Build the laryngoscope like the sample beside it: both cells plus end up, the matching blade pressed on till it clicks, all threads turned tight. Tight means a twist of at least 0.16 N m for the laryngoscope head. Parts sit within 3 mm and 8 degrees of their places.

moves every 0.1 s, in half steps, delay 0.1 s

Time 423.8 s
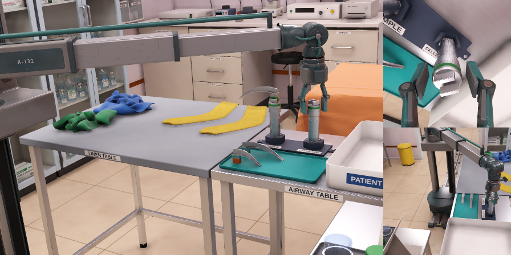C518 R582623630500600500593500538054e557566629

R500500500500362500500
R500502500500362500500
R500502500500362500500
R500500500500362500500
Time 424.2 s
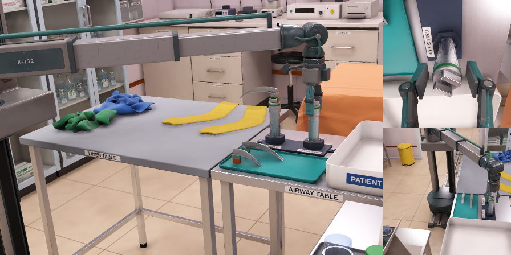C518 R582623630500600500535500594054e557567629

R500500500500362500500
R500500500500362500500
R500500500498362501500
R500500500498362501500
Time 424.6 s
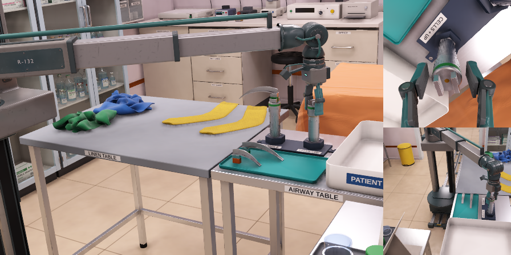C518 R582623630500600500455500589054e557566628

R500500500500362500500
R500500500500362500500
R500500500500362500500
R500500500500362500500
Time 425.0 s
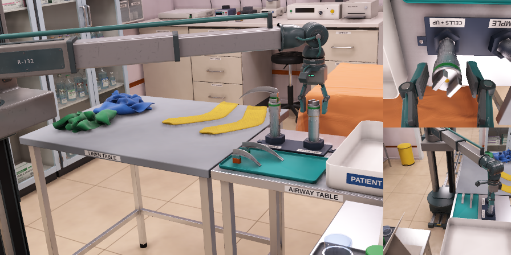C518 R582623630500600500404500527054e557566629

R500500500500362500500
R500500500500362500500
R500500500500366500500
R500500500500388500500
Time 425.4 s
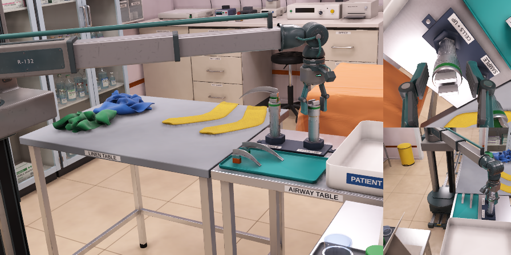C518 R582623630500600500415500447054e557566629

R500500500500414500472
R500500500500448500500
R500500500500472500500
hold
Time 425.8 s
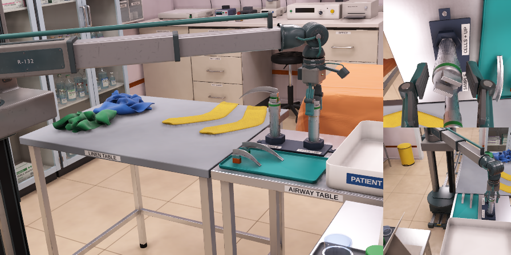C518 R582623630500600500450500414051e557566629

hold
hold
hold
hold
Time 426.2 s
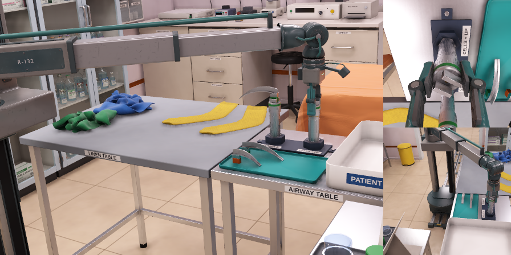C518 R582623630500600500452500412036e557566629

R500500500500530500500
R500500500500562500500
R500500500500598500500
R500500500500620500500
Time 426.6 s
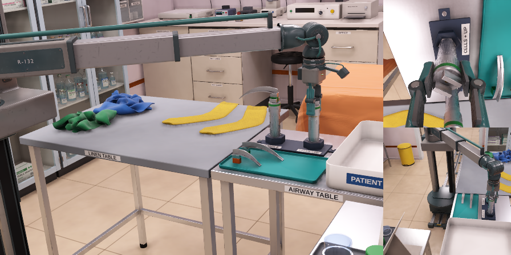C518 R582623630500600500434500425036e557566629

R500500500500632500500
R500500500500636500500
R500500500500638500500
R500500500500638500500
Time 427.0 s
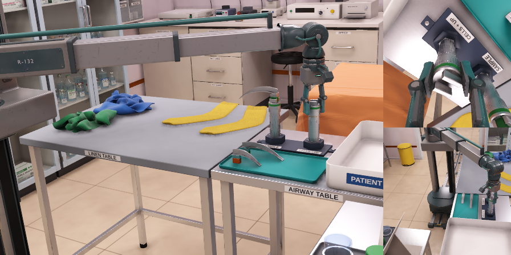C518 R582623630500600500400500492036e557566629

R500500500500638500500
R500500500500638500500
R500500500500638500500
R500500500500638500500
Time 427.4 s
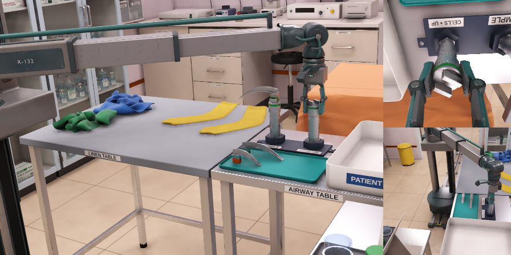C518 R582623630500600500427500568036e557567629

R500500500500638500500
R500500500500638500500
R500500500500638500500
R500500500500638500500
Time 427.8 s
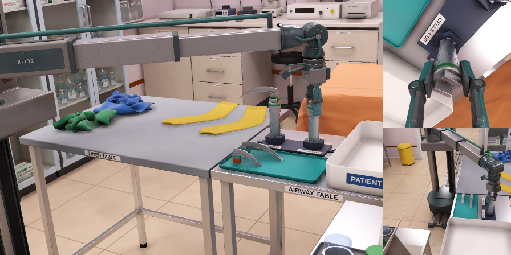C518 R582623630500600500501500600036e557567629

R500500500500638500500
R500500500500638500500
R500500500500638500500
R500500500500638500500
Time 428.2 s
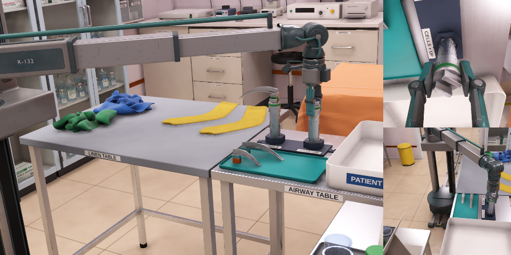C518 R582623630500600500574500567036e557567629

R500500500500638500500
R500500500500638500500
R500500500500638500500
R500500500500638500500
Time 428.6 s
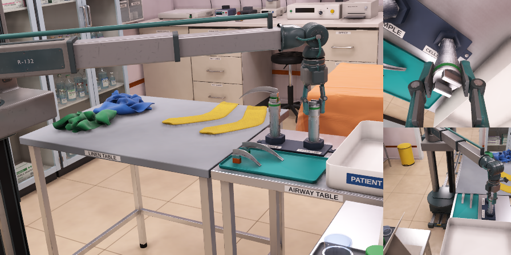C518 R582623630500600500600500491036e557567629

R500500500500638500500
R500500500500634500500
R500500500500614500500
R500500500500586500518
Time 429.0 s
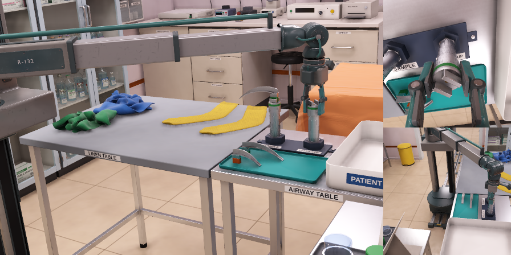C518 R582624630500600500562500422036e557567629

R500500500500554500500
R500500500500524500500
R500500500500482500500
R500500500500442500500
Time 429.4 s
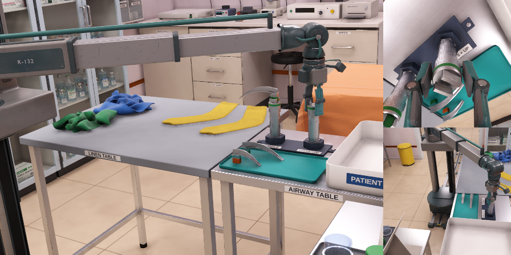C518 R582624630500600500536500407054e557567629

R500500500500404500500
R500500500500380500500
R500500500500366500500
R500500500500362500500
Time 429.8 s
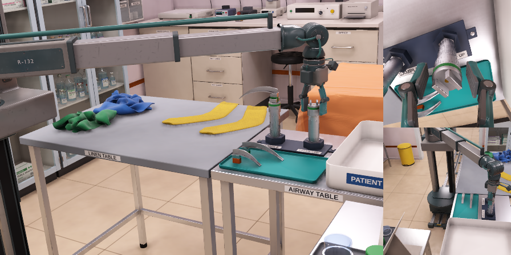C518 R582624630500600500580500441054e557567629

R500500500500360500500
R500500500500360500500
R500500500500360500500
R500500500500360500500
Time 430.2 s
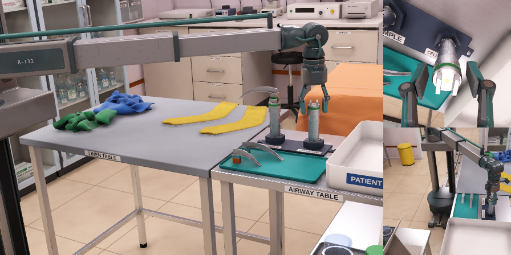C518 R582624630500600500598500520054e557567629

R500500500500360500500
R500500500500360500500
R500500500500362500500
R500500500500362500500
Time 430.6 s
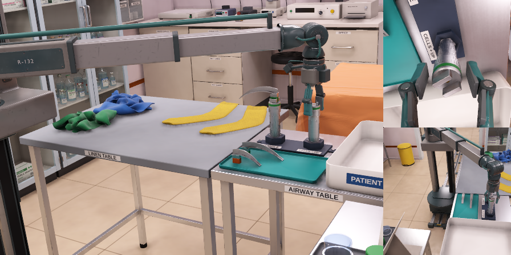C518 R582624630500600500551500586054e557567629

R500500500500360500500
R500500500500360500500
R500500500500360500500
R500500500500360500500
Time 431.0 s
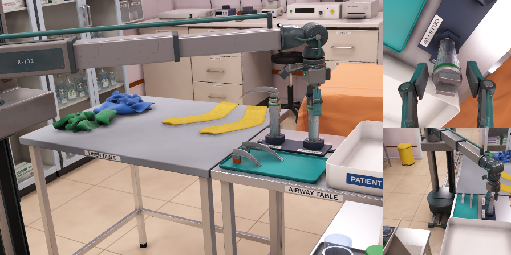C518 R582624630500600500470500595054e557567628

R500500500500360500500
R500500500500362500500
R500500500500362500500
R500500500500360500500
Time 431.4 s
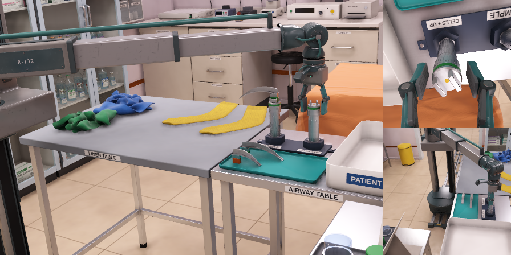C518 R582624630500600500409500542054e557567628

R500500500500360500500
R500500500500360500500
R500500500499362498500
R500500500499364498500
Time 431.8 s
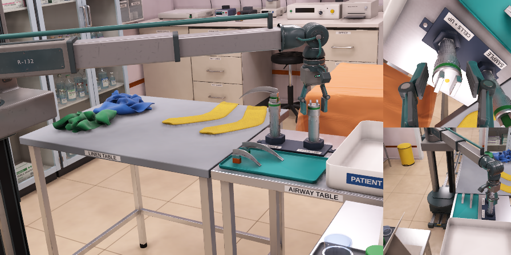C518 R582623630500600500408500461054e557567628

R500500500500386500500
R500500500500414500472
R500500500500448500500
R500500500500472500500
